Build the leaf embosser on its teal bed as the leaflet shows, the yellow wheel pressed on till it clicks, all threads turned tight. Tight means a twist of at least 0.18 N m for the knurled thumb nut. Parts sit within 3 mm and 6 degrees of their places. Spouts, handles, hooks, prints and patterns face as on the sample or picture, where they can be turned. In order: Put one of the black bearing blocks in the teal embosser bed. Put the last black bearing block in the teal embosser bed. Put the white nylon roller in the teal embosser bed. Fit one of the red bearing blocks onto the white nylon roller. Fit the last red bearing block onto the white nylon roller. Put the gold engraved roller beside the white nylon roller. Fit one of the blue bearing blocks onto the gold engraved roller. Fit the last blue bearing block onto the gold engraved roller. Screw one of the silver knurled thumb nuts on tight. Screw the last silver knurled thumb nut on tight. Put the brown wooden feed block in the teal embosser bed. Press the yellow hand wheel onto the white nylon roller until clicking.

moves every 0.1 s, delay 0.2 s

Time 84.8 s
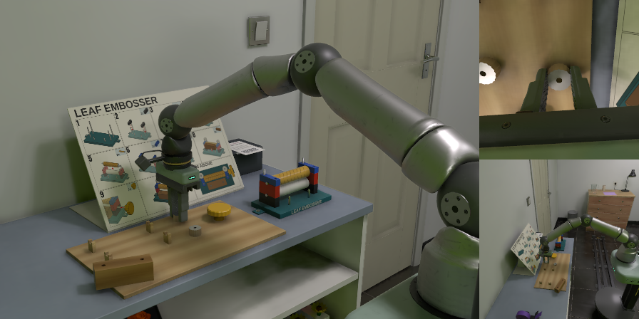C519 R466639554500600500434500575025e538545512

R515460507499494500500
R528462515499487500500
R539468521500481500500
R546475524500478500500
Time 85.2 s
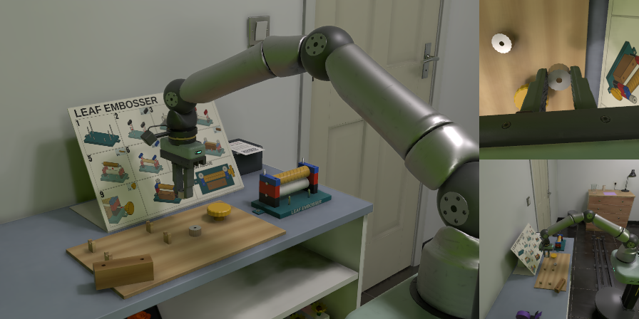C519 R471624556500600500428500570025e542537511

R550481526500476500500
R552484528500476500500
R550486527500476500500
R546488524500478500500e534496508
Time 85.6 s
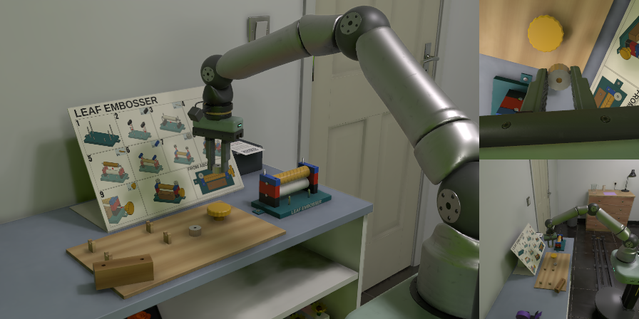C519 R495612569500600500407500537025e562527515

R541492522500480499500e530499507
R535497518500484499500
R524504513500488500500
R514509507500493500500
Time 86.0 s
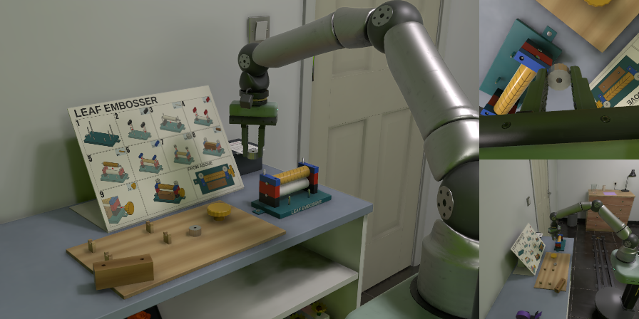C519 R512608578500600500400500510025e573526517

R506511503
R502511501
R500511500
R499510500
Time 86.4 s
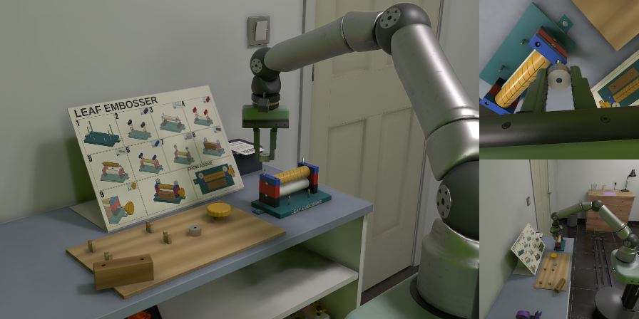C519 R517612581500600500400500501025e578527519

R499507500
hold
hold
hold
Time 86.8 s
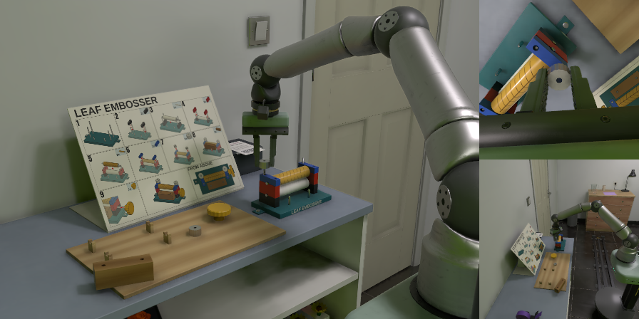C519 R517616581500600500400500501025e577529520

R501501501500499500500
R501503501
R500504501
R500505500
R500505500
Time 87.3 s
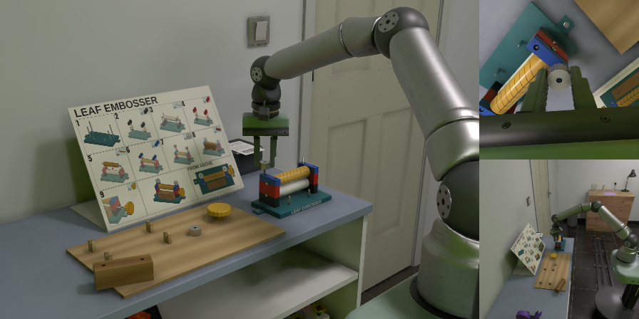C519 R517617581500600500400500500025e578529520

R500505500
R500505500
R500505500
R500503500
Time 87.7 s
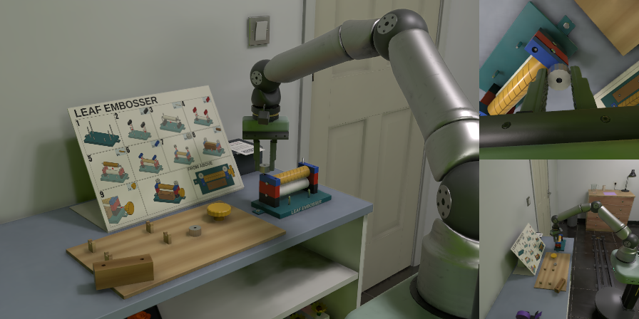C519 R517619581500600500400500500025e577530521

hold
hold
R500501500500514500500
R500501500500529500500
R500501500500541500500
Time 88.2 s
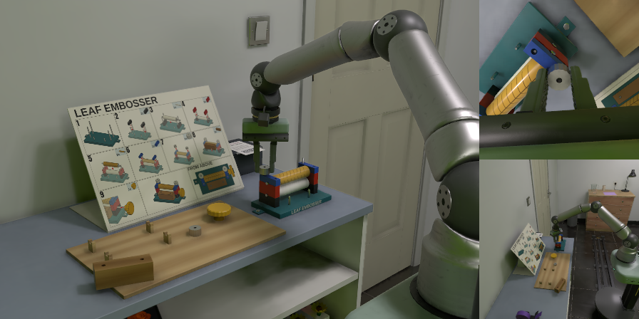C519 R517620581500600500400500500025e577530521

R500501500500550500500
R500501500500554500500
R501501500500554500500
R501501500500554500500
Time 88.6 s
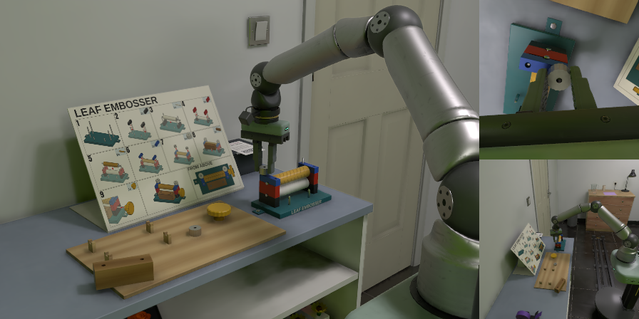C519 R517620581500600500418500557025e573528519

R501501500500554500500
R501501500500554500500e490497494
R501501500500554500500
R501501500500554500500
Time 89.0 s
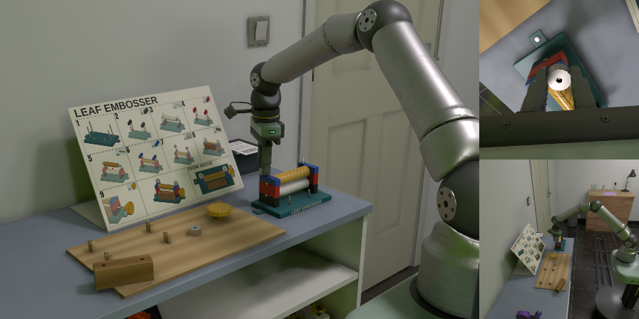C519 R517620581500600500487500599025e567525515

R501501499500554500500
R501501499500554500500
R501501499500554500500
R501501499500554500500
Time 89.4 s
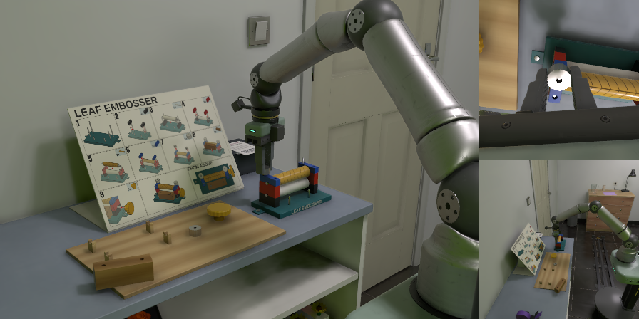C519 R517620581500600500564500577025e562524512

R501501499500554500500
R500501499500554500500
R500501499500554500500
R500501499500554500500
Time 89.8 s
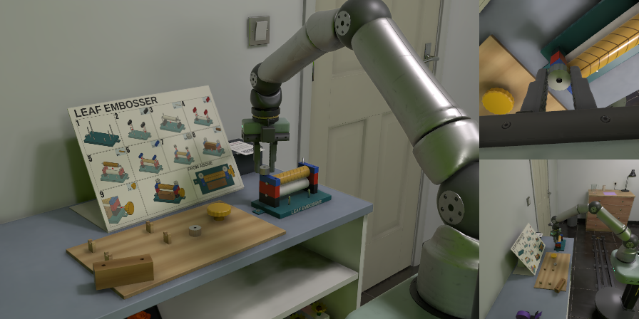C519 R517620581500600500600500493025e555523508

R500501499500553500500
R500501499500554500500e490501495
R500501499500554500500
R500501499500554500500
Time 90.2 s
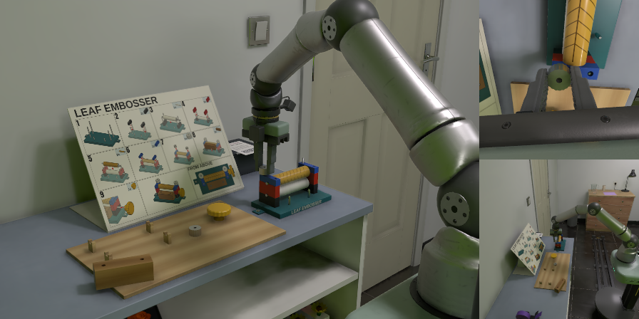C519 R517620581500600500562500422025e549524506

R500501500500554500500
R500501500500554500500
R500501500500552500500
R500501500500544500500
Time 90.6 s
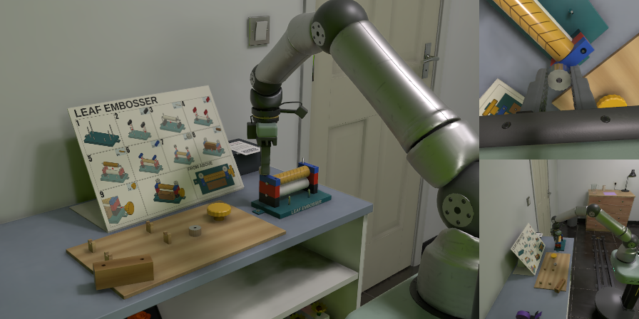C519 R517620581500600500484500401025e543525503

R500501500500534500500
R500501500500519500500
R500501500500506500500
hold
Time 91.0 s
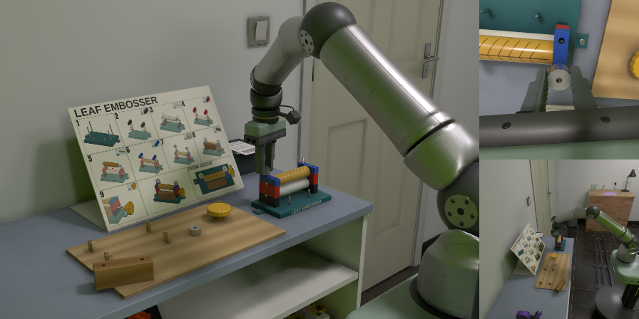C519 R517620581500600500433500426025e540526501

hold
R500501500500486500511
R500501500500471500500
R500501500500458500500
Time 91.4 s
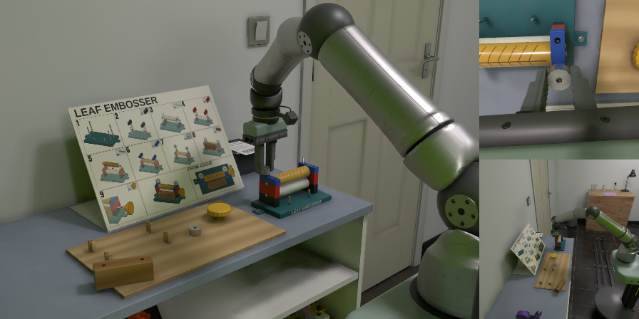C519 R517620581500600500431500428025e540526501

R500500500500450500500
R500500500500446500500
R500499501500446500500
R500499501500446500500
